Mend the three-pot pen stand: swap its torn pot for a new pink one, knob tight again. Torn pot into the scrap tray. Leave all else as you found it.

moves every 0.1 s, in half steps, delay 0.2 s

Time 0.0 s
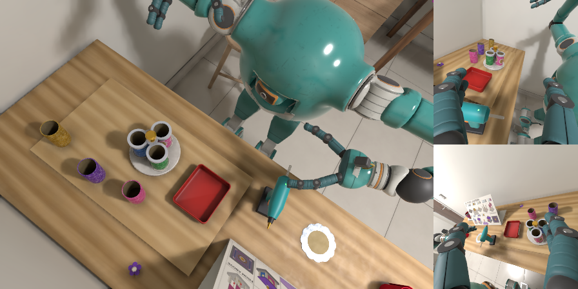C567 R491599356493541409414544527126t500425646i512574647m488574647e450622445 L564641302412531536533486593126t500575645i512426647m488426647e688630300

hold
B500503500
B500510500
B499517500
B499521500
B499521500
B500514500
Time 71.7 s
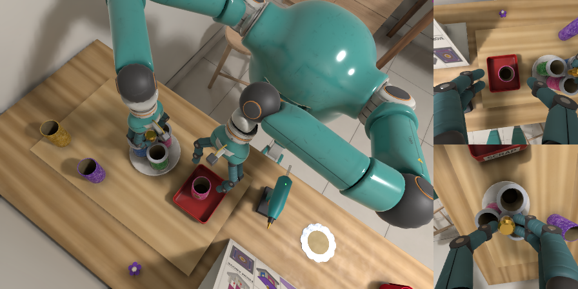C567 R470665322500600500429500430024t500478646i512519646m488520646e461608395 L510651292472591471428500569072t500546645i512456646m488456646e589603269

Rt500515495i500491497m500491497
R497500500500526500500t500515495i500491497m500490497
R497500500500574500500e501498502
R499500498500608500500
R497498500499620498500
R497500500499622498500m500490497e502492503
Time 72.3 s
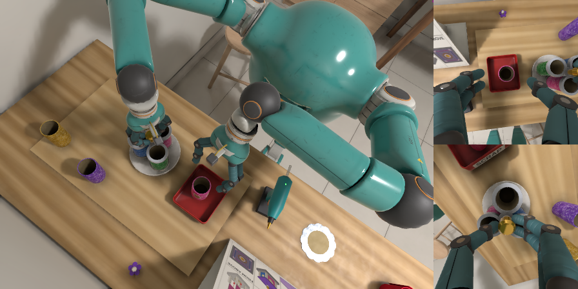C567 R471665322500600500405500469021t500481645i512518646m488520646e462607395 L510651292472591471428500569072t500546645i512456646m488456646e589603269

R497500500500620500500
R498500501502620499500
R498500501502620499500e504492499
R498500501500620500500
R500500503500618500500e504492502
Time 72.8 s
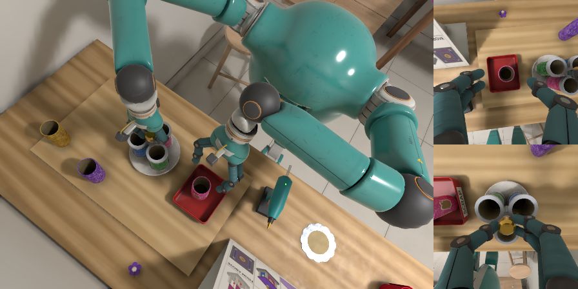C567 R470665321500600500432500573021t500481645i512518646m488520646e463605395 L510651292472591471428500569072t500546645i512456646m488456646e589603269

R501500502502618499500
R501500502500618497500
R501500502500618500500e504490502
R501500502500618500500
R501500502500618497500t500513495i500492498m500491497
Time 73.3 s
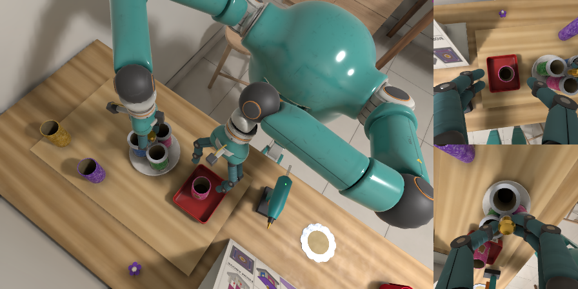C567 R470665321500600500536500593021t500481645i512518646m488520646e465602396 L510651292472591471428500569072t500546645i512456646m488456646e589603269

R503500500500618497500e506492501
R503500500500620500500
R503500500500620500500
R503500500500618500500t500512495e507488500
R502500499499618498500
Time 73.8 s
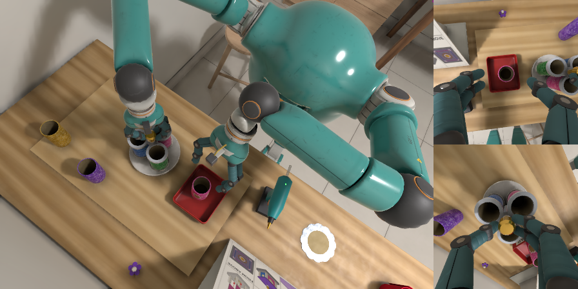C567 R470666322500600500600500508021t500481645i512518646m488520646e467598396 L510651292472591471428500569072t500546645i512456646m488456646e589603269

R502500499499618498500t500506498i500496499m500496499
R502500499500620500500t500500501i500500501m500500501e512484496
R500500497502592499500t500499500i500502500m500502500
R500500497499544498500t500498500i500503500m500503500
R500502500500484500500t500497499i500504499m500504499
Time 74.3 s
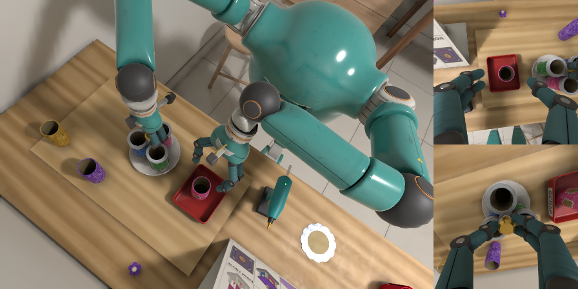C567 R470665322500600500557500418024t500479646i512519646m488520647e469595395 L510651292472591471428500569072t500546645i512456646m488456646e589603269

R500500500500426500500m500503500
R499500498500392500500t500498500m500501500e488518501
R499500498498382501500t500499500
R498500501498382501500t500498500i500502500m500501500
R500500500501382502500i500502501e490514500
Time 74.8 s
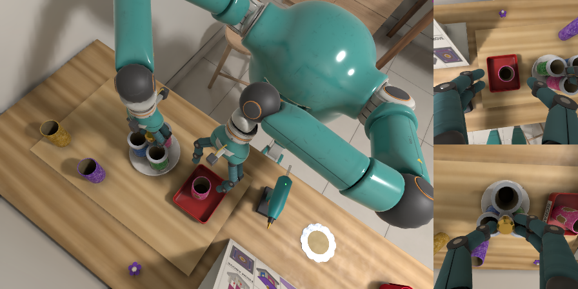C567 R470666321500600500595500469030t500476645i512523646m488524646e468597396 L510651292472591471428500569072t500546645i512456646m488456646e589603269

R502500499501382502500
R499500498500382500500
R499500498498382501500e491514502
R502500499498382501500
R501500502501382502500e492514499
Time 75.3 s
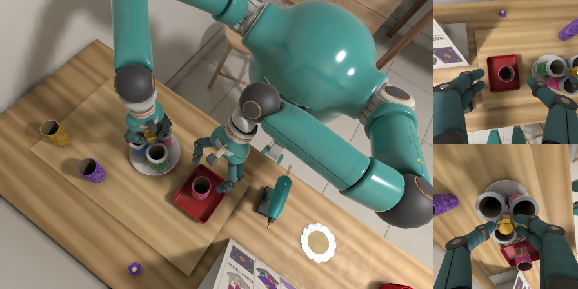C567 R470665321500600500561500579034t500474645i512525646m488524646e465601396 L510651292472591471428500569072t500546645i512456646m488456646e589603269

R500500500501382502500
R502500499500382500500
R502500499498380501500e493514500
R500500500498380501500
R501500502500382500500
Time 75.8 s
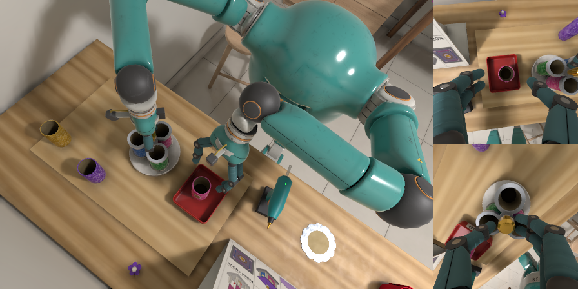C567 R470665321500600500465500594034t500474645i512525646m488525646e463604395 L510651292472591471428500569072t500546645i512456646m488456646e589603269

R501500502500382500500e494512499
R500500500500382500500
R500500500498382501500
R502500499498380501500e496510501
R501500502501380502500
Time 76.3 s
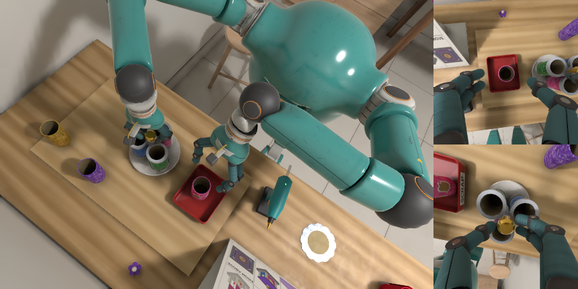C567 R470665321500600500400500510034t500474645i512525646m488525646e462606396 L510651292472591471428500569072t500546645i512456646m488456646e589603269

R498500501501382502500
R498500501498382501500t500504500i500495500m500496500e494512502
R498500501498382501500
R498500501500408500500t500504500
R500500500500456500500t500504500i500496500m500496500
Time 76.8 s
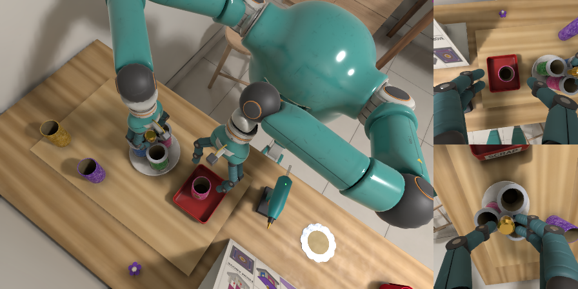C567 R470665322500600500448500414028t500477645i512522646m488522646e461609396 L510651292472591471428500569072t500546645i512456646m488456646e589603269

Rt500501500i500499500m500499500
R500500500t500506498i500496499m500497499
Rt500510496i500493497m500494498
R500500500500526500500t500512496i500491497m500492498
R500500500500572500500t500513496i500490497m500491498e502496499
R500500500502604499500
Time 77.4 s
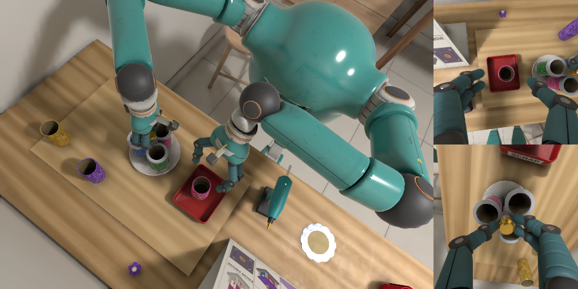C567 R470666322500600500463500407022t500480645i512519646m488519646e461609396 L510651292472591471428500569072t500546645i512456646m488456646e589603269

R499500498502614499500t500513495i500490497m500491497e503494498
R499500498500614500500i500489497m500490497
R500500500499614498500t500514495e503494500
R500500500499616498500i500490497
R500500500502616499500t500513495
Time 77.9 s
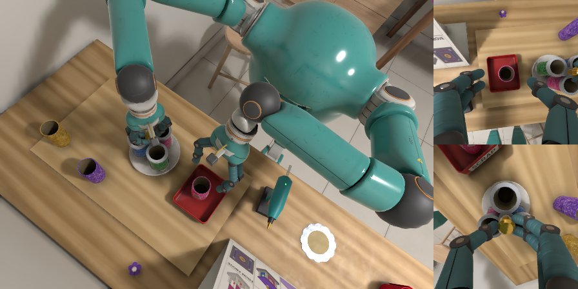C567 R470666322500600500402500478021t500480645i512518646m488519646e462607396 L510651292472591471428500569072t500546645i512456646m488456646e589603269

R500500500502614499500e504490499
R500500500500614500500
R500500500500616500500e502494503
R501500502499616498500
R501500502499614498500t500512496i500491497m500492497
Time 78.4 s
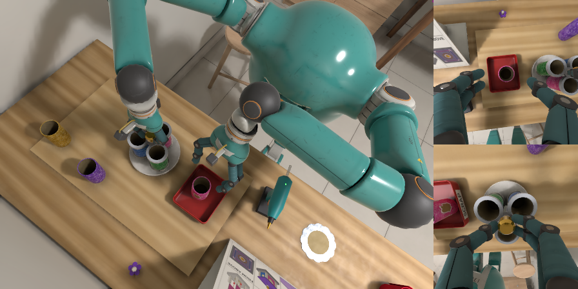C567 R470666321500600500444500583021t500480645i512518646m488518646e463604395 L510651292472591471428500569072t500546645i512456646m488456646e589603269

R501500502500614497500e504492499
R501500502500616497500
R501500502502616499500
R501500502500588500500e504492499
R500500500500542500500
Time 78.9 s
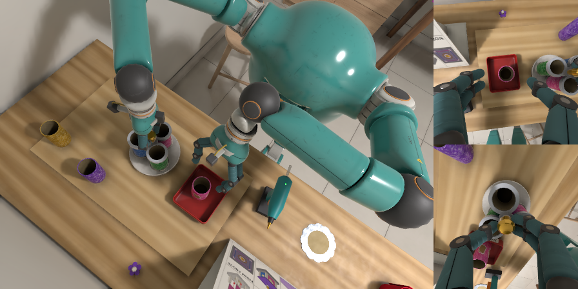C567 R470666322500600500538500592021t500480645i512518646m488518646e465601396 L510651292472591471428500569072t500546645i512456646m488456646e589603269

hold
hold
R501500502500516500500
R501500502500532500500
R500500500500536500500
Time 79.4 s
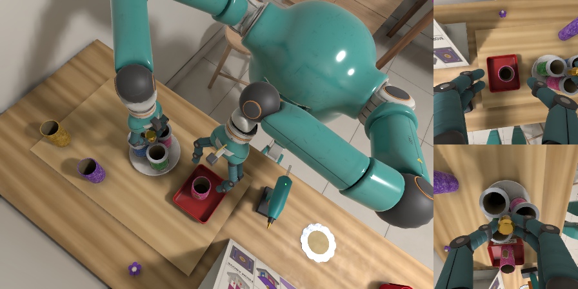C567 R470666322500600500565500576021t500480645i512518646m488518646e465601396 L510651292472591471428500569072t500546645i512456646m488456646e589603269

R500500500500536500500
R500500500499536498500
R500500500499536498500e498502501
R500500500500536500500
R502500499500536500500
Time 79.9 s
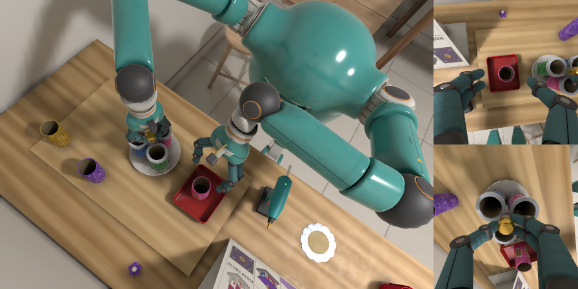C567 R470666322500600500587500550021t500480645i512518646m488518646e466600396 L510651292472591471428500569072t500546645i512456646m488456646e589603269

R502500499500538500500
R500500500500538500500
R500500500500536500500
R500500500500536500500
R500500500500536500500
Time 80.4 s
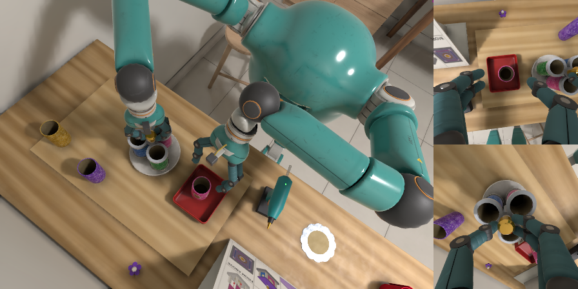C567 R470666322500600500599500514021t500480645i512518646m488518646e467598396 L510651292472591471428500569072t500546645i512456646m488456646e589603269

R502500499500534500500e500500500
R502500499500526500500
R500500500499518498500
R500500500499514498500
R500500500500512500500
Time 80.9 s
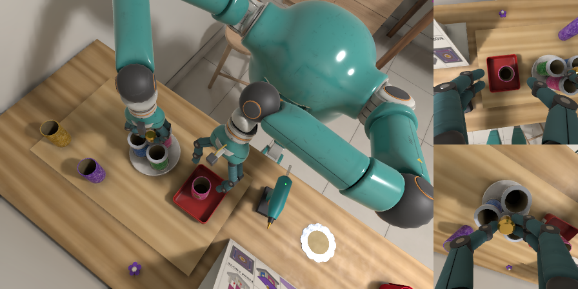C567 R470666322500600500599500488021t500480645i512518646m488518646e467598396 L510651292472591471428500569072t500546645i512456646m488456646e589603269

R502500499500512500500
R500500500500514500500
R500500500500522500500
R500500500500530500500
R500500500500492500500
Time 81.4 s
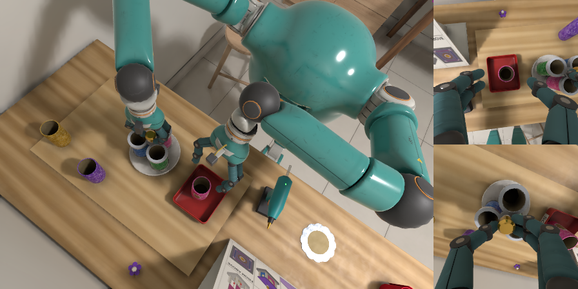C567 R470666322500600500597500475021t500480645i512518646m488518646e467597396 L510651292472591471428500569072t500546645i512456646m488456646e589603269

Ri500493498m500493498
hold
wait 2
Rt500508497i500494498m500495498
Rt500502500i500499500m500499500
Rt500499500i500501500m500501500
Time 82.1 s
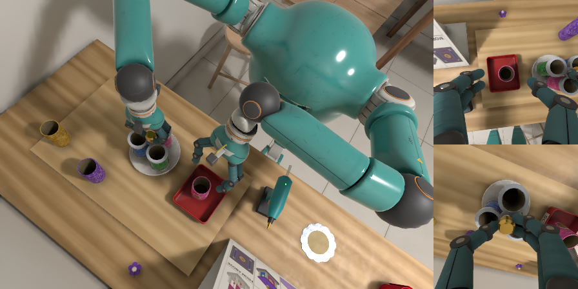C567 R470666322500600500597500476024t500479646i512519647m488519646e467597396 L510651292472591471428500569072t500546645i512456646m488456646e589603269

Rt500498500i500502500m500502500
Rt500497500i500504500m500504500
Rt500495500i500506500m500505500
Rt500495500m500506500
Rm500504501
Ri500502500
hold
R500494500t500494500i500506500m500506500
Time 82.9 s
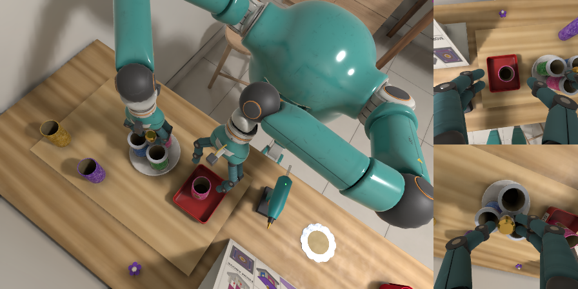C567 R470666322500600500597500476036t500473645i512525647m488526647e467597396 L510651292472591471428500569072t500546645i512456646m488456646e589603269

R500474500t500488500i500512500m500512500
R498454504498498501500
R493444513495490506500i500508500
R482444529490478513500e492496549
R466448551485462524500e482510582
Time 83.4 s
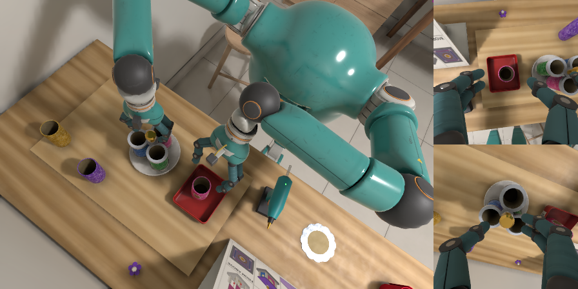C567 R469656324497600497598503481059t500461645i512537647m488537647e468595399 L510651292472591471428500569072t500546645i512456646m488456646e589603269

R455452567483452531500
R455456570484450535500
R459460562487454535500
R466470548492464529500
R477480533496476521500
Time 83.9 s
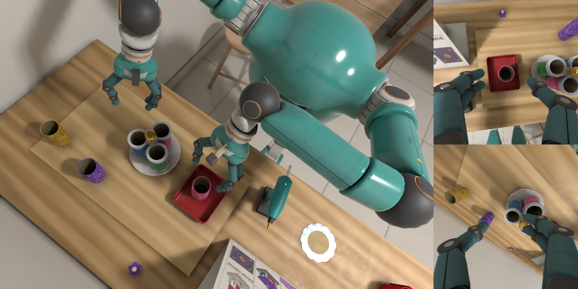C567 R457643340474594476593531521060t500461645i512538647m488538647e464601424 L510651292472591471428500569072t500546645i512456646m488456646e589603269

R489490516499488511500
hold
hold
hold
R500500500
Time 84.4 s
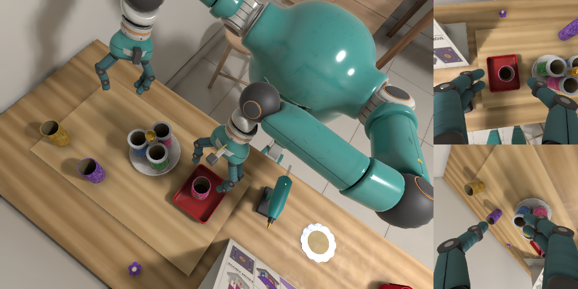C567 R455641343469591473588538528060t500461645i512538647m488538647e463605431 L510651292472591471428500569072t500546645i512456646m488456646e589603269

hold
hold
hold
hold
hold
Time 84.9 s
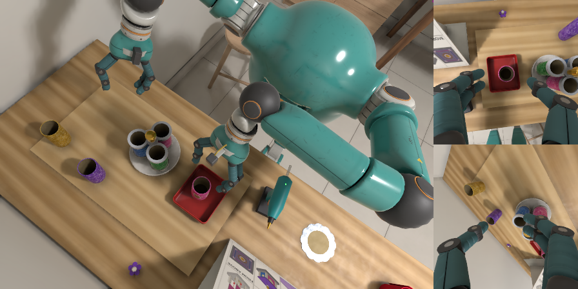C567 R455641343470591473588538528060t500461645i512538647m488538647e463605431 L510651292472591471428500569072t500546645i512456646m488456646e589603269

hold
hold
hold
hold
hold
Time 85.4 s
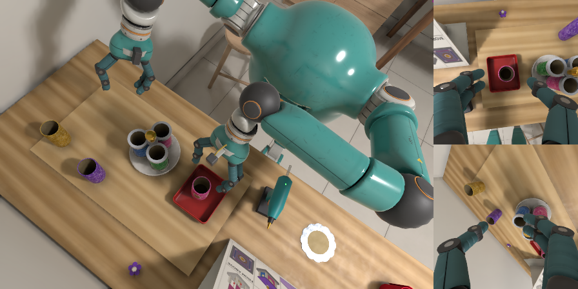C567 R455641343470591473588538528060t500461645i512538647m488538647e463605431 L510651292472591471428500569072t500546645i512456646m488456646e589603269

done
